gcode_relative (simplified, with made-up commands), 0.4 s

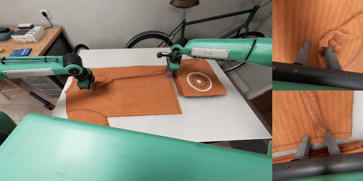R 647 -124 25, 12 3 -99, 97 21 12, 36. L 433 345 26, 12 3 -99, 97 22 13, 36. Base. Head 10 56. Camera 125 13 525, 55 9 -83, 17 -99 0

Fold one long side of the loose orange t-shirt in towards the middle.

T1 G91 G1 X-16.7 Y-3.4 Z-0.6 A-1.0 B4.5 C-0.1 S36.2
T2 G91 G1 X-21.9 Y-5.3 Z-1.3 A-1.0 B6.2 C-0.1 S35.6
